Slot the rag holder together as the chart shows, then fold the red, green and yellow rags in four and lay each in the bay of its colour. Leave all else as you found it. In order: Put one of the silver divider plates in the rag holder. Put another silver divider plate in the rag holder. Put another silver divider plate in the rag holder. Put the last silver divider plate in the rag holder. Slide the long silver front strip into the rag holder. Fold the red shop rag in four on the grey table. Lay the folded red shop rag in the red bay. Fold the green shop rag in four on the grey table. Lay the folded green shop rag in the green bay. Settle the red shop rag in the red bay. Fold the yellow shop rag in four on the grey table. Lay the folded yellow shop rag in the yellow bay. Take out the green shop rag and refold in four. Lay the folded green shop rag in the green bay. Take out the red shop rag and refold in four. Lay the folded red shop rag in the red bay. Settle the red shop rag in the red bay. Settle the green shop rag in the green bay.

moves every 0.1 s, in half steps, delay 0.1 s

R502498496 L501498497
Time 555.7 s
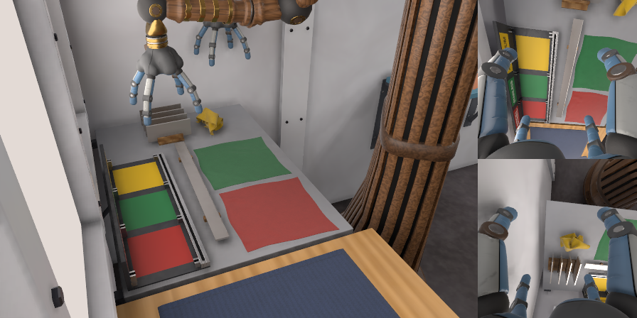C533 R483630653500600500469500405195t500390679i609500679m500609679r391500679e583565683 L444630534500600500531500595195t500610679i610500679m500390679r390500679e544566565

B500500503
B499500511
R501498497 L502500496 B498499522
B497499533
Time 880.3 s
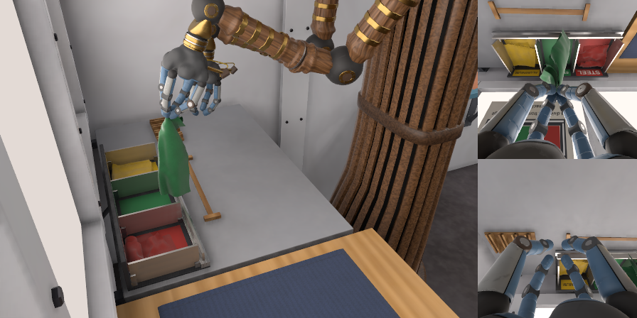C533 R465654576484598493460487409030t500475679i525500679m500525679r475500679e573614610 L454618498459590485584531456001t500512679i514498679m502491682r492500680e576599528

L507500503503496501500
L509500506504490502500
L515500511508482504500
L520500518513474505500
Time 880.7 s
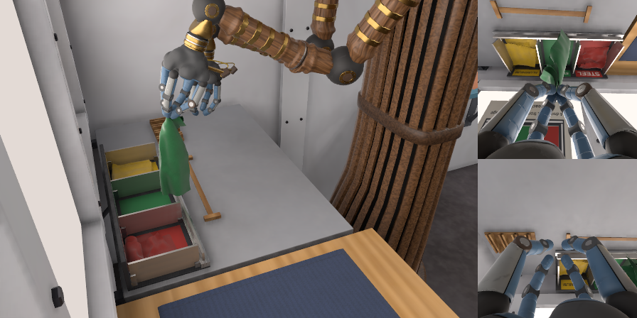C533 R465654576484598493460487409030t500475679i525500679m500525679r475500679e573614610 L455618499459590484586533461001t500512679i514498679m502491682r492500680e577600528

L522500521515470507500
L524500520515468507500
L524502520516468506500
L522502519516470506500e521502513
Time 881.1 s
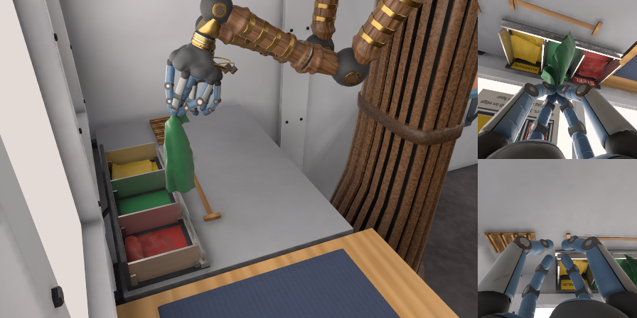C533 R465654576484598493460487409030t500475679i525500679m500525679r475500679e573614610 L459619503457589484590541486001t500512679i515498680m502491682r492500680e582602529

L522502521515470507500e522502514
L522502521515470507500
L524500520516468506500
L524500520516468506500
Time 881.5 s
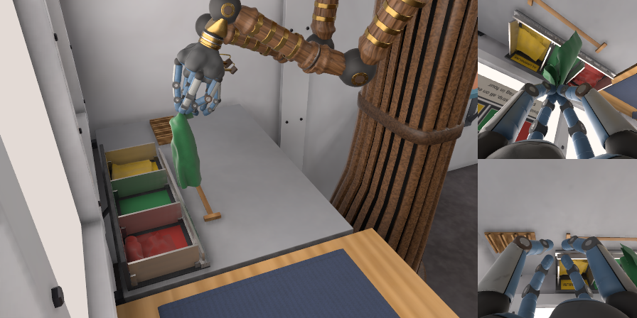C533 R465654576484598493460487409030t500475679i525500679m500525679r475500679e573613610 L463619508456588485588546512001t500512679i515498680m502491682r492500680e588603531

L524502520516470506500
L522502521515470507500
L522502521515468507500
L522502521516470506500
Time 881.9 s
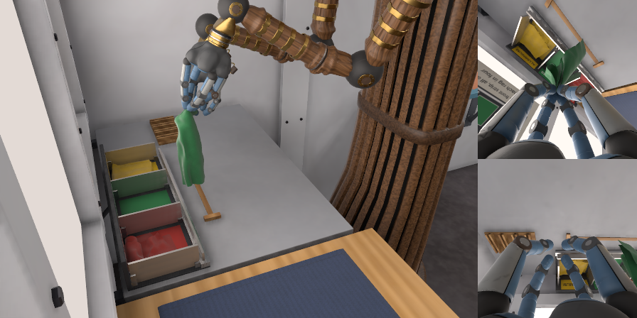C533 R465654576484598493460487409030t500475679i525500679m500525679r475500679e573613610 L468620513455588484579548538001t500512679i515498680m502491682r492500680e593605531

L524502520516470506500e520502511
L524502520516468506500
L522500521515468507500
L522500521515470507500e518506490
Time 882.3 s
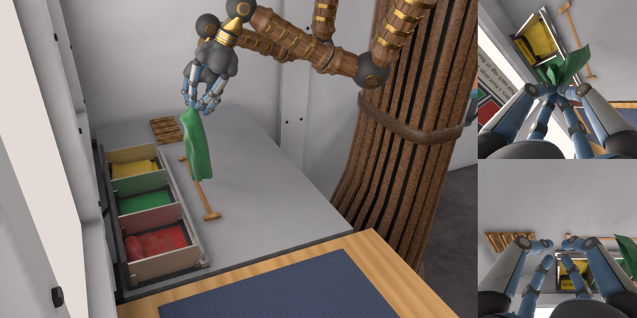C533 R465654576484598493460487409030t500475679i525500679m500525679r475500679e573614610 L472621518454587484565545561001t500512679i515498680m502491682r492500680e599606532

L522502521516470506500e513510477
L522502519516470506500e510510472
L522502519513470505500e511510473
L521502520513472505500e507508476
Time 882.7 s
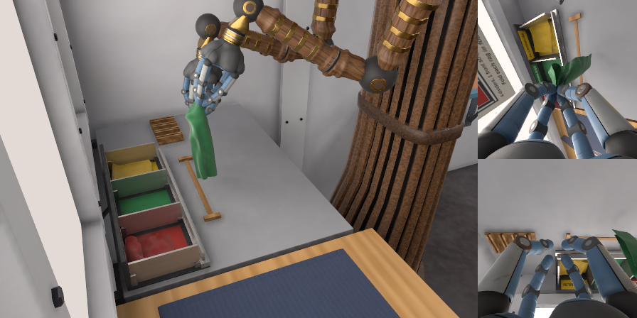C533 R465654576484598493460487409030t500475679i525500679m500525679r475500679e573613610 L476621523453587483546540579001t500512679i515498680m502491682r492500680e602608526

L516500516511480505500e504506481
L513500508507488503500e501504487
L507500503504494499500
L504500499503498501500
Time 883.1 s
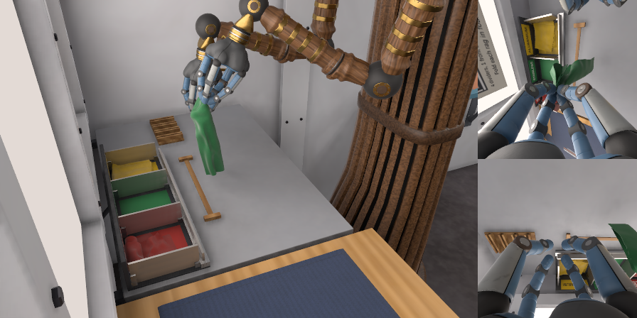C533 R465654576484598493460487409030t500475679i525500679m500525679r475500679e573614610 L479621526453586482533536587001t500512679i515498680m502491682r492500680e603609523

L503498498
hold
hold
hold
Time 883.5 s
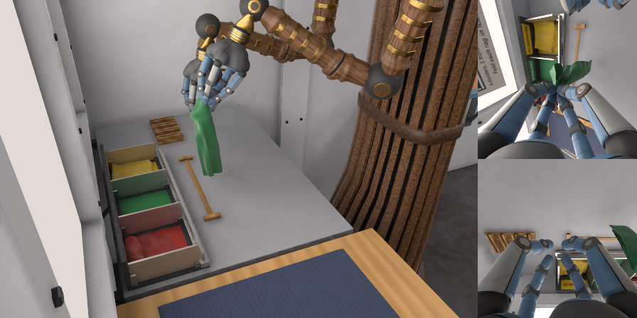C533 R465654576484598493460487409030t500475679i525500679m500525679r475500679e573614610 L479621526453587483533535588001t500512679i515498680m502491682r492500680e603609522

hold
hold
hold
hold
